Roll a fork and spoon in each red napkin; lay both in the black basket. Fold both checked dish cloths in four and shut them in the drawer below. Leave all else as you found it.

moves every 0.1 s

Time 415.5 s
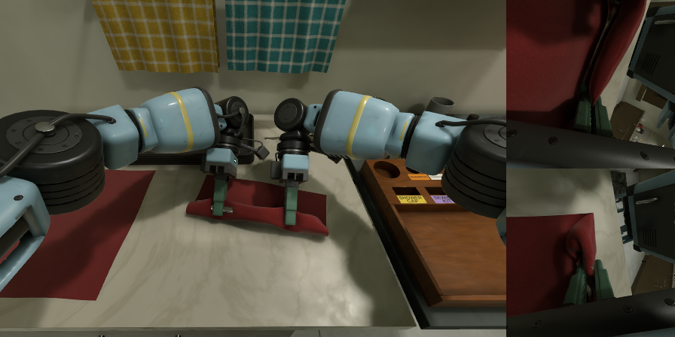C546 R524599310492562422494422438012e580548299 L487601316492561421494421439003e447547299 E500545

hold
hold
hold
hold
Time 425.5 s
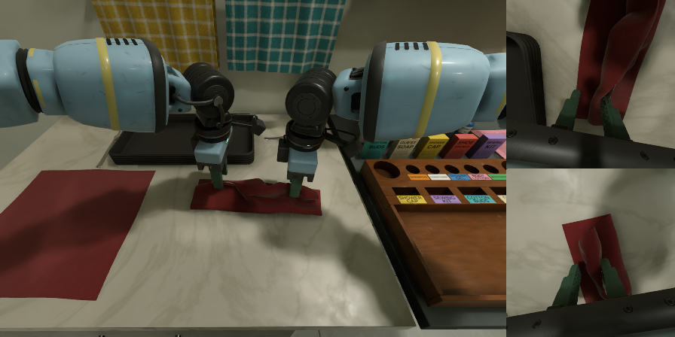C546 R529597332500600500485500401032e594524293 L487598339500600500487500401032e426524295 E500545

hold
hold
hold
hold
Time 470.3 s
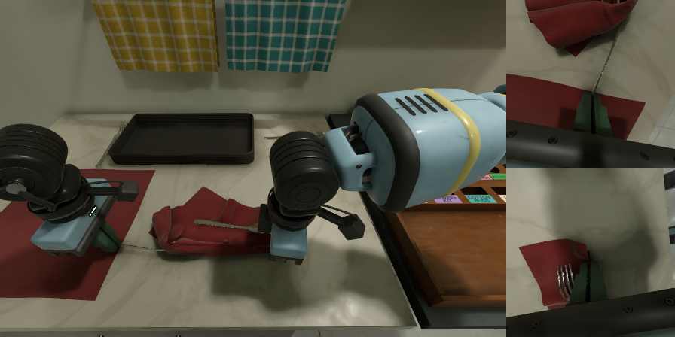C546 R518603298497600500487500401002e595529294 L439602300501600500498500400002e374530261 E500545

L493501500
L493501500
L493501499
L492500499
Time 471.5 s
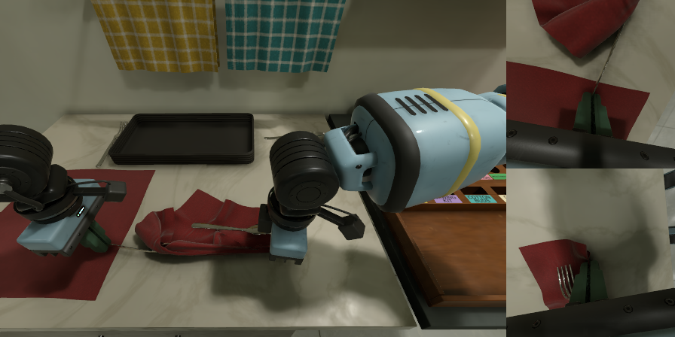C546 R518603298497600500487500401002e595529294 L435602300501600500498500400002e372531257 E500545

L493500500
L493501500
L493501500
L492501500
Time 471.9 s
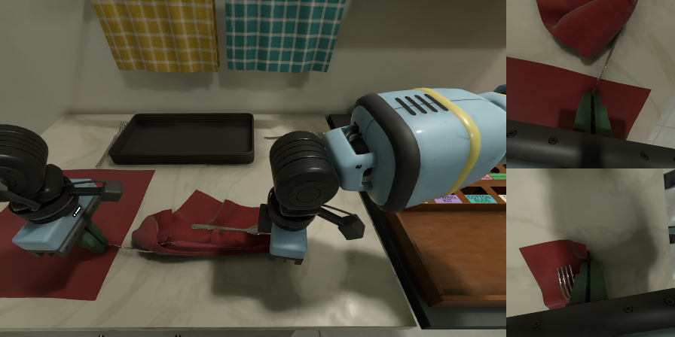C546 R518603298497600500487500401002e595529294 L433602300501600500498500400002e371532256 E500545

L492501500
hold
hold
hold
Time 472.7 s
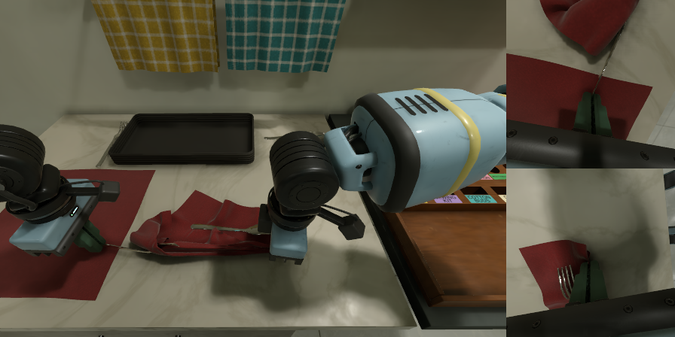C546 R518603298497600500487500401002e595529294 L432602300501600500498500400002e370532255 E500545

hold
hold
hold
hold
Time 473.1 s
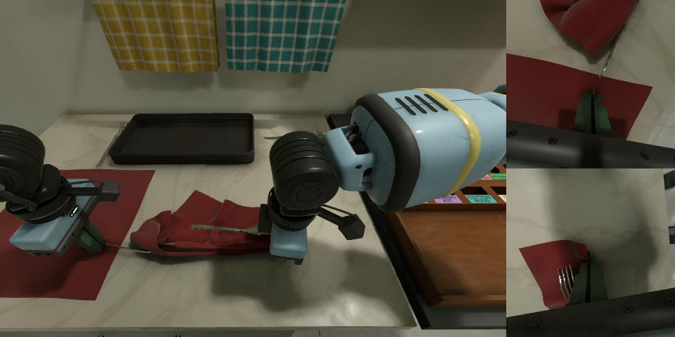C546 R518603298497600500487500401002e595529294 L432602300501600500498500400002e370532255 E500545

hold
hold
hold
hold
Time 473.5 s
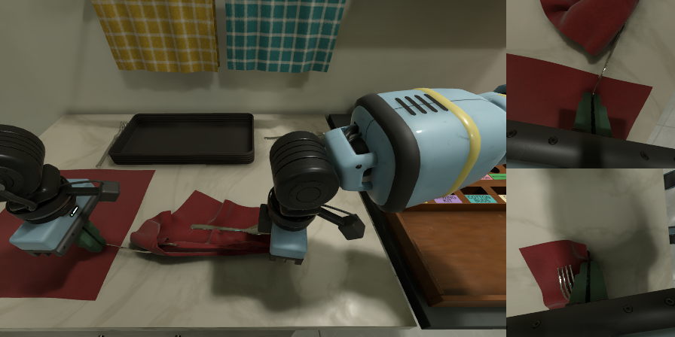C546 R518603298497600500487500401002e595529294 L432602300501600500498500400002e370532255 E500545

hold
hold
hold
hold
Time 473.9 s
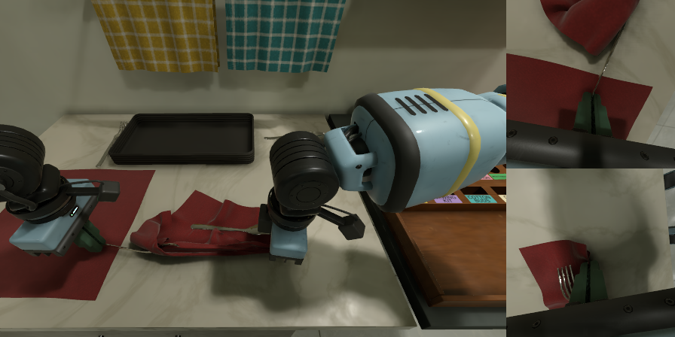C546 R518603298497600500487500401002e595529294 L432602300501600500498500400002e370532255 E500545

hold
hold
hold
hold
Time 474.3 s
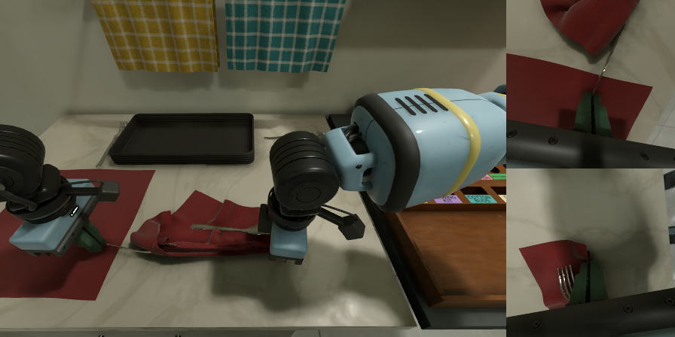C546 R518603298497600500487500401002e595529294 L432602300501600500498500400002e370532255 E500545

hold
hold
hold
hold
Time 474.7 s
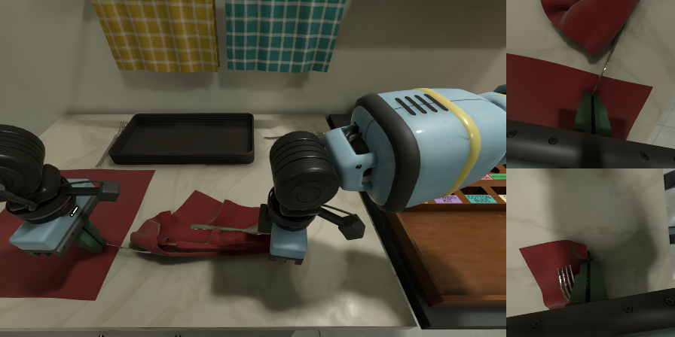C546 R518603298497600500487500401002e595529294 L432602300501600500498500400002e370532255 E500545

hold
hold
hold
hold
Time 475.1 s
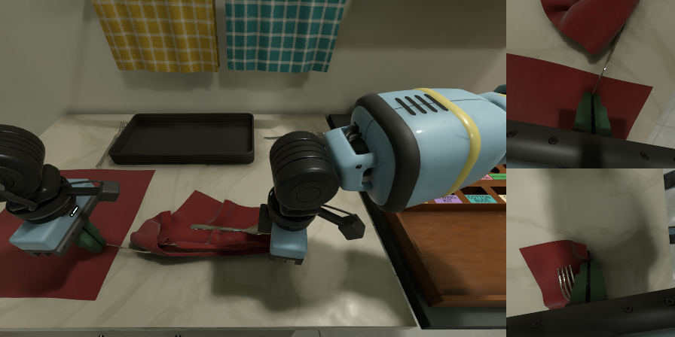C546 R518603298497600500487500401002e595529294 L432602300501600500498500400002e370532255 E500545

hold
hold
hold
hold
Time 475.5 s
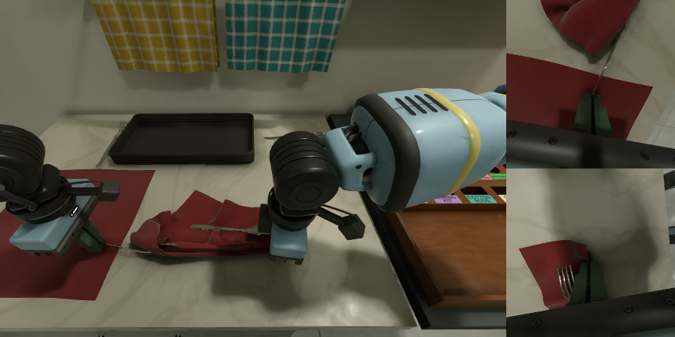C546 R518603298497600500487500401002e595529294 L432602300501600500498500400002e370532255 E500545

hold
hold
hold
hold
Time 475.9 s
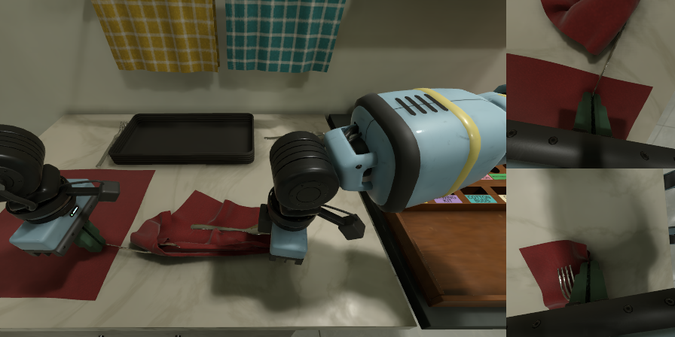C546 R518603298497600500487500401002e595529294 L432602300501600500498500400002e370532255 E500545

hold
hold
hold
hold
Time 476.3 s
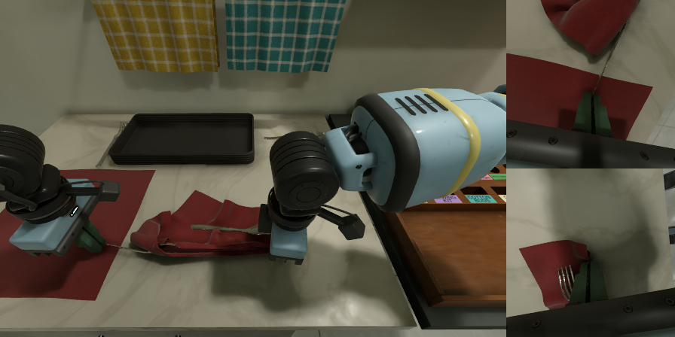C546 R518603298497600500487500401002e595529294 L432602300501600500498500400002e370532255 E500545

hold
L495500500
L493500500
L492500500
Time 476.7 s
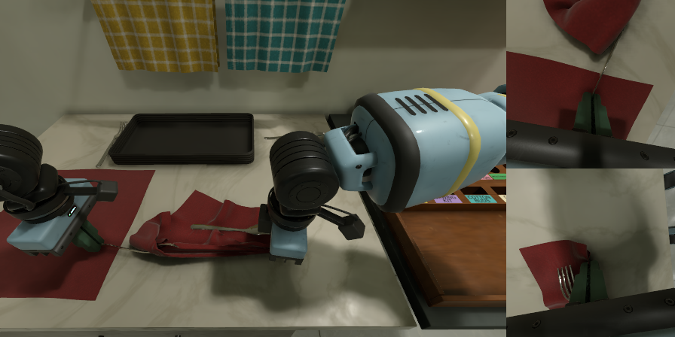C546 R518603298497600500487500401002e595529294 L431602300501600500498500400002e370532254 E500545

L492501500
L492501500
L491501500
L490500500
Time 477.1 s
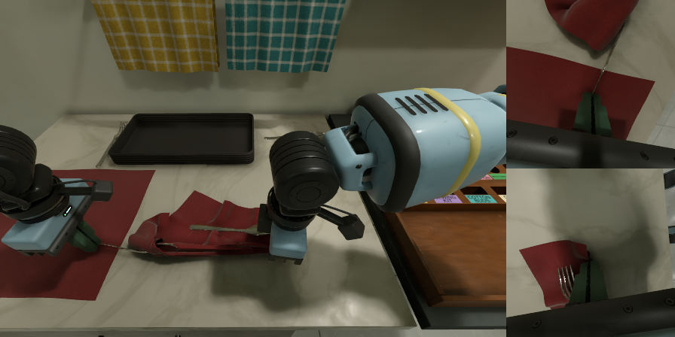C546 R518603298496600500487500401002e595529294 L430602300502600500498500400002e369533253 E500545

L490500500
L490501500
L489501500
L488501500
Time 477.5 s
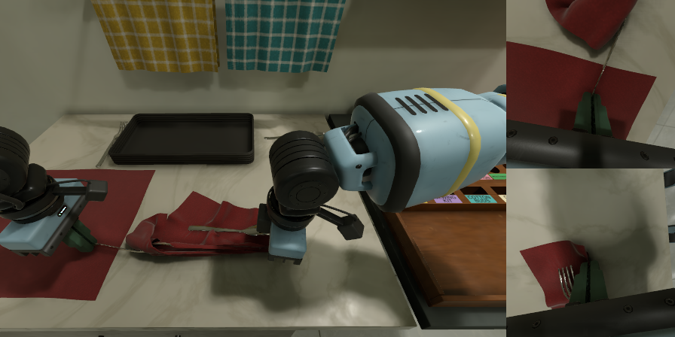C546 R517603298496600500487500401002e595529294 L428602299502600500498500400002e368533251 E500545

R500500500500500500500 L501501500500500501500
hold
hold
hold
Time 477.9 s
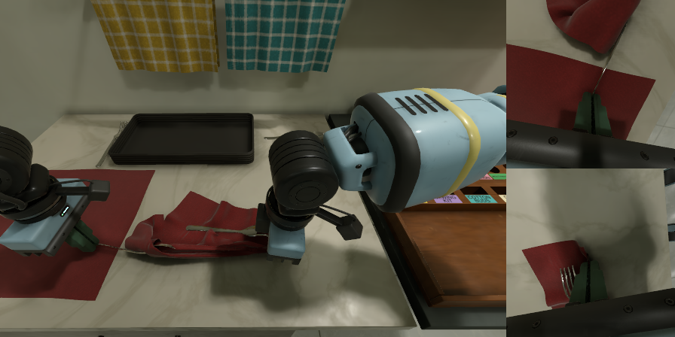C546 R517602297495600500488500401002e595529294 L429602300502600500499501400002e369534252 E500545

hold
hold
L498500500
hold
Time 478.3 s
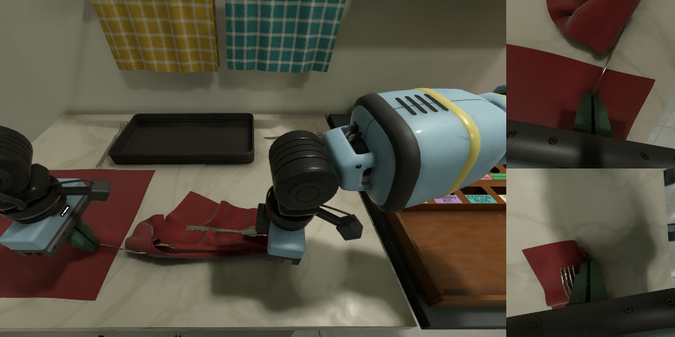C546 R517602297495600500488500401002e595529294 L429602300502600500499501400002e369533252 E500545

hold
hold
R505501500500500497500 L502501500499501503500
R506501500 L508501500
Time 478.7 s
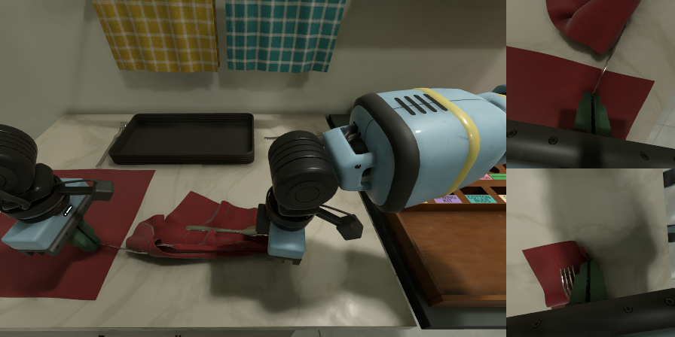C546 R517602297496600500488500401002e595529294 L431602300500600500498500400002e369533253 E500545

R506501501500501496500 L511501500500502503500
R506501501 L511501500
R505501500500501497500 L511501500
R505501500500501497500 L511500499499501501500
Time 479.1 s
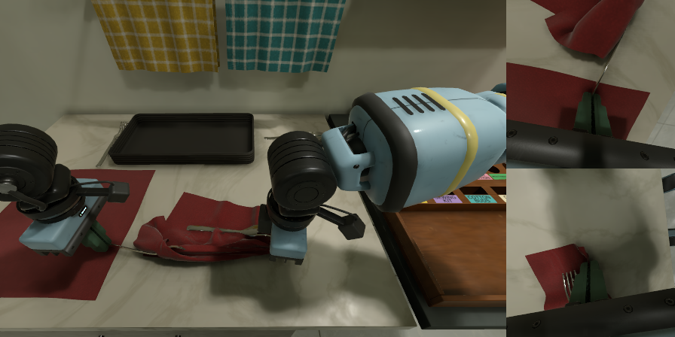C546 R519603298500600500487500401002e594528294 L436602300499600500497500400002e372532258 E500545

L507500499
hold
L500501500500500501500
hold
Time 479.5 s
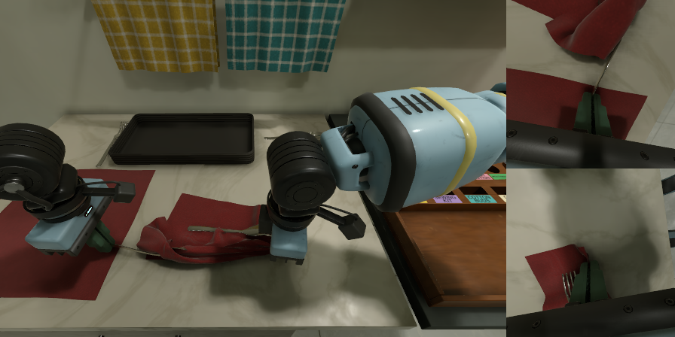C546 R520603298501600500486501401002e594528294 L437602300498600499497499400002e374531260 E500545

hold
hold
R500500500500500500528
hold
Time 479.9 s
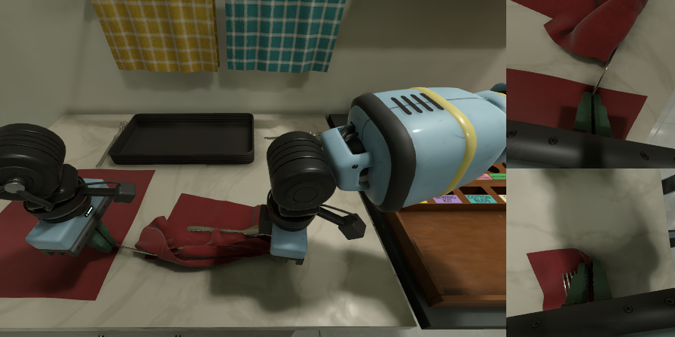C546 R520603298501600500486501401016e594528294 L437602299498600499497499400002e374531260 E500545

hold
hold
hold
hold
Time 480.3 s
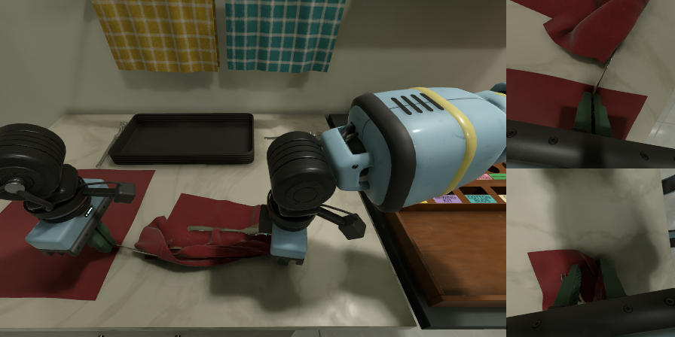C546 R520603298501600500486501401030e594528294 L437602299498600499496499400002e374531260 E500545

hold
R500495500 L501496500
R500490500 L503492501
R501487500 L504490501
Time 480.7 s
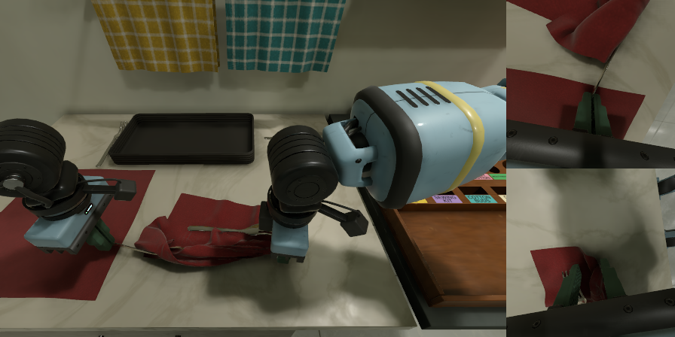C546 R520600298501600500486501401030e594527294 L438600300497600499496499400002e374531261 E500545

R501487500500500500503 L503490501
R501487500 L503490501e501493500
R500487500 L503490501e501493500
R500487500 L503491501e502494501
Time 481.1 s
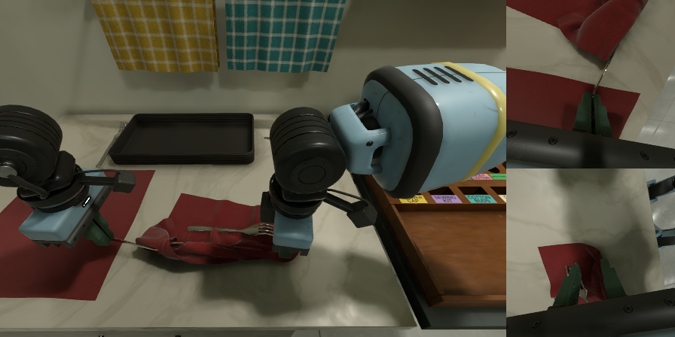C546 R520594297501600500486501401030e595524293 L439596300497600499496499400002e375528261 E500545

R500487500500499499505 L503491501
R499487501 L503490501
R497487502499499500500 L503489502
R497487503499498500500e498491498 L502488502
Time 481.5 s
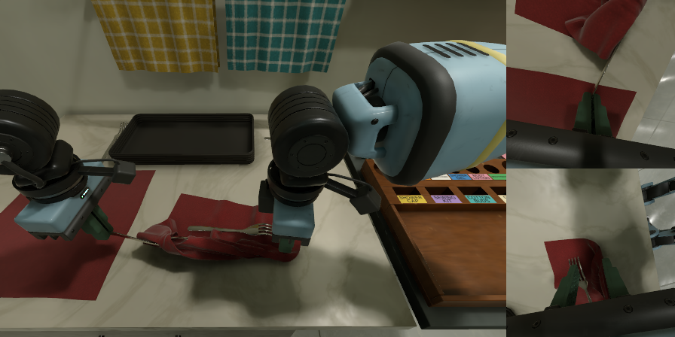C546 R519589298501600500488500401035e595522292 L440591301497600499496499400002e376526262 E500545

R498487503500498500500 L502488502500500499505
R497486502500498500500 L503488502
R497486502500498500503 L503489502500500500500
R497486503500498500500 L503489502
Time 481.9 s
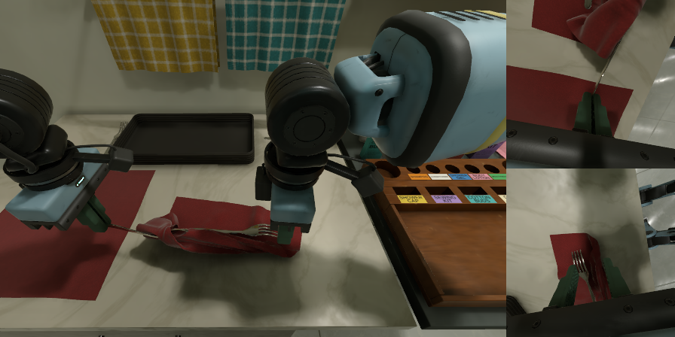C546 R518582299502600500491500400038e594518291 L441586302498600500496499400002e376524262 E500545

R497487503500498500500 L503489502
R497487503 L503488502
R497487502500498500500 L502489501
R498492501 L501494500
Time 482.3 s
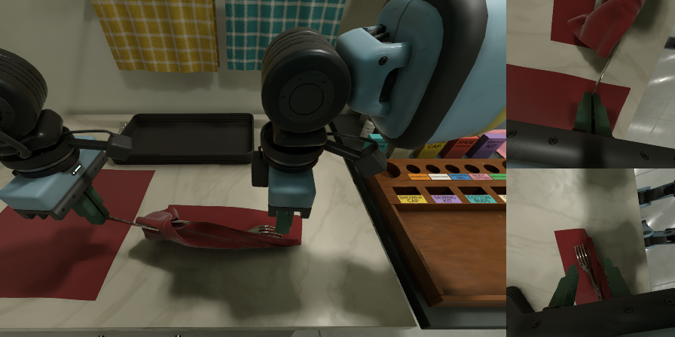C546 R517577300501600500494500400038e593516291 L442582302498600500496500400002e378522263 E500545

hold
hold
hold
hold
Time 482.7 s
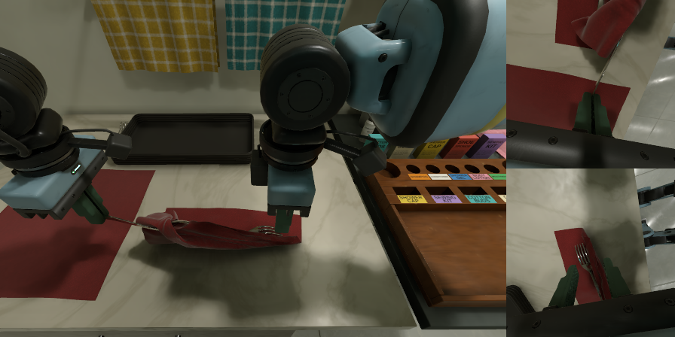C546 R517577300501600500494500400038e593516291 L442582302498600500496499400002e378522263 E500545

hold
hold
hold
hold
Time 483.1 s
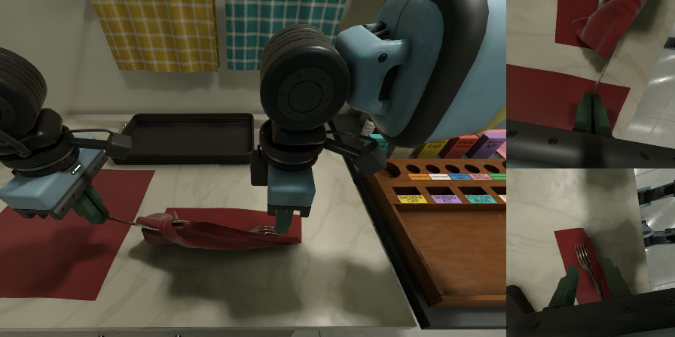C546 R517577300501600500494500400038e593516291 L442582302498600500496499400002e378522263 E500545

hold
hold
hold
hold
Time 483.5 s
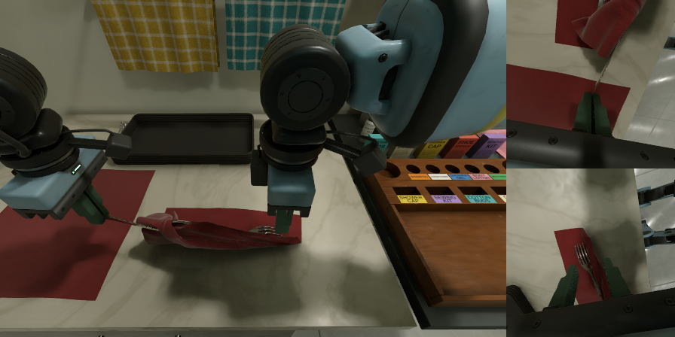C546 R517577300501600500494500400038e593516291 L442582302498600500496499400002e378522263 E500545

R488497500
R475494499500500500495
R469493498500499500500e470493504
R469493497500499500497e469493503
